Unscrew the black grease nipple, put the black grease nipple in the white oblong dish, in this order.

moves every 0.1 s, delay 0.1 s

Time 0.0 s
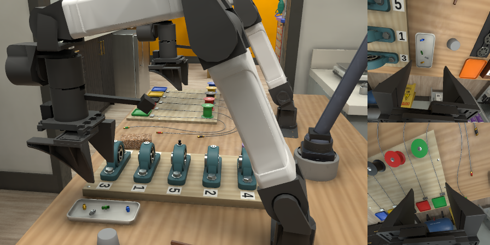C520 R498570532503600498475499403075 L461572389502600501475501403075

hold
L504498502500506500500
L510494506499516500460
L517491512499531501460
L523489520500545502467
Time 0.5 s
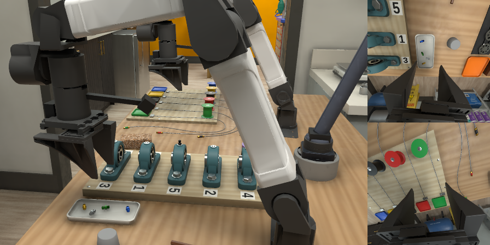C520 R498570532503600498475499403075 L463571391502600500463501407043

L526489526501554502500
L526490529501559503500
L525492529501560503500
L526494528501561503500
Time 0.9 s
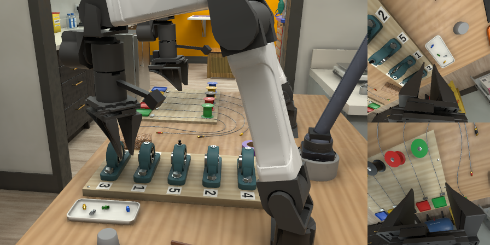C520 R498570532503600498475499403075 L472568401500600500412501452020

L527495528501561502500
L529496529501561502500
L529497529501561502500
L530498529501561502500
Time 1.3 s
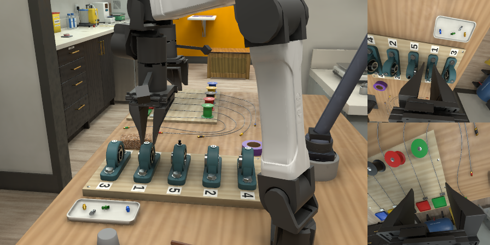C520 R498570532503600498475499403075 L482567412500600502404499529020

L528498528501559501500
L527499526501556501500
L524501523501549501500
L521502518501541501500
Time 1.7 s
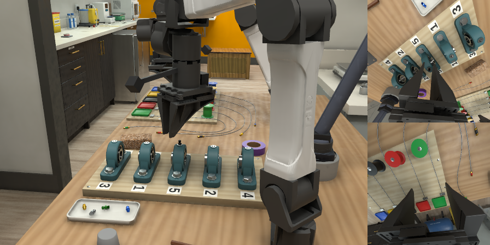C520 R498570532503600498475499403075 L492567422500600502449498586020

L516502514501530500500
L511501511501521500500
L507500507501513500500
L505500504
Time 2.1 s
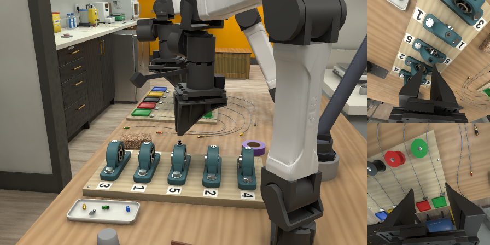C520 R498570532503600498475499403075 L497568427501600502483498599020

hold
hold
L502500501
L501507501500501499500
L499514501499501498500
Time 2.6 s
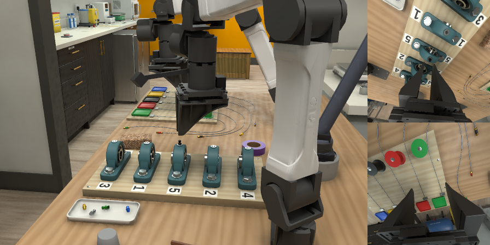C520 R498570532503600498475499403075 L497568427501600502486498599020

L498517501
L498517501499500498500
L499516499
L500514499
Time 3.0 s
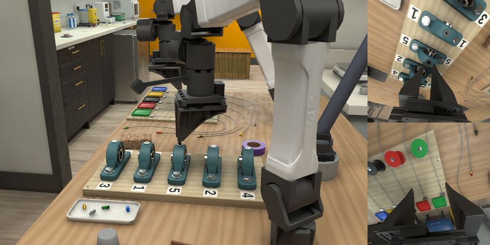C520 R498570532503600498475499403075 L496572428502600502486499599020

L500511499
L500509499
hold
hold
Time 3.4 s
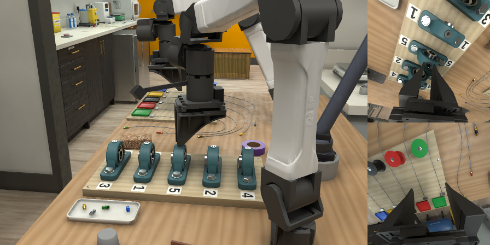C520 R498570532503600498475499403075 L496575428502600502486499599020

hold
L500500500500500499500
L500497501501499499500
L499496501
L499496502502499500500
hold
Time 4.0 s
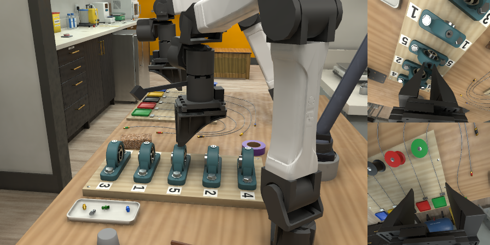C520 R498570532503600498475499403075 L496575427502600501486499599020

hold
L499497502502499500480
hold
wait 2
L499497501501496500500
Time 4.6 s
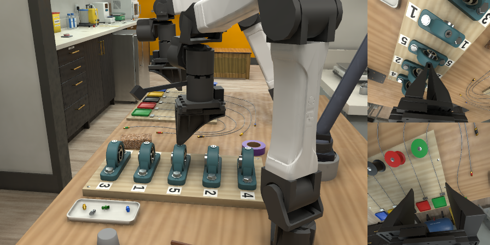C520 R498570532503600498475499403075 L496575428502600502486498599006

L500499501499480500500
L501501501498461499500
L499502499497444499500
L497502498497436499500
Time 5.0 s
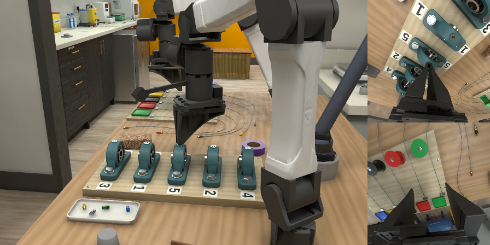C520 R498570532503600498475499403075 L497575428502600502464499593006

L498501498497434499500
L498501498498434499500
L498501499498433499500
L498501499498433499500
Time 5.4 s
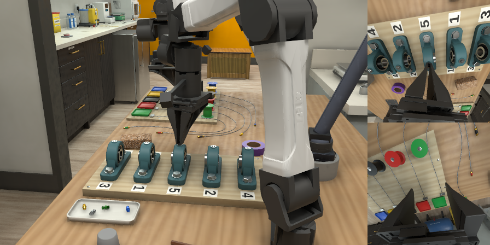C520 R498570532503600498475499403075 L496575427502600502407501536006

L498501498497433499500
L498500498498433499500
L498498499499434500500
L498497499500433500500
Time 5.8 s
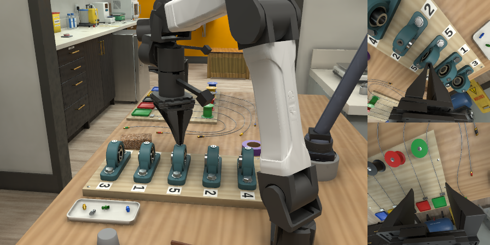C520 R498570532503600498475499403075 L496575427502600502412502453006

L498496499500433500500
L499496499501433500500
L499496499501434500500
L498496499501434500500
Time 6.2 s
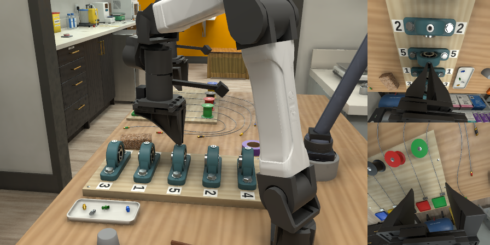C520 R498570532503600498475499403075 L496574427501600502480502402006

L498496499500433500500
L499496499500435500500
L500496501501439500500
L502496502501446500500
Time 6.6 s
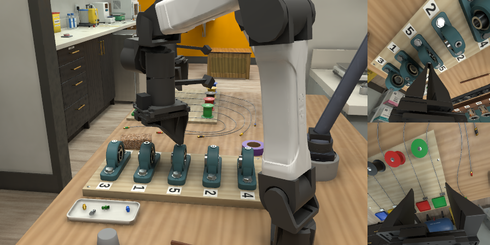C520 R498570532503600498475499403075 L496574427501600501560501420006

L501496501501465501500
L500496501501484501500
hold
hold
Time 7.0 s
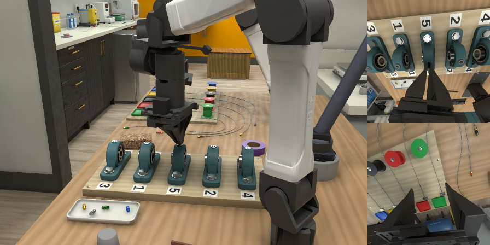C520 R498570532503600498475499403075 L497574428501600501591500459006

L500496501502500502513
hold
hold
hold
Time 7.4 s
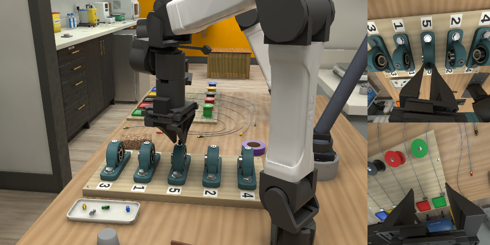C520 R498570532503600498475499403075 L496574428500600502591501459019

L501498500500503501500
L500500499500519500500
L499501499500538499500
L500501501500555499500
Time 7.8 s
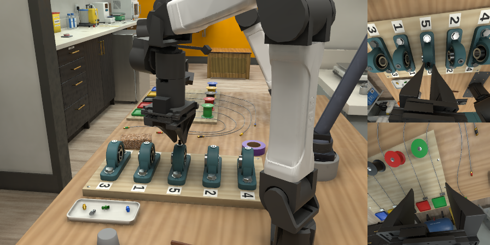C520 R498570532503600498475499403075 L497574427500600502588501452019

L501501502501563500500
L501501502501566500500
L500501501501567500500
L501501502501566500500
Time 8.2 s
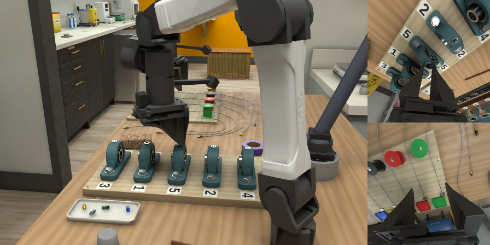C520 R498570532503600498475499403075 L497574427501600502530501405019

L501501502502566500500
L500501503502567500500
L500500503501567500500
L500499503502566502500
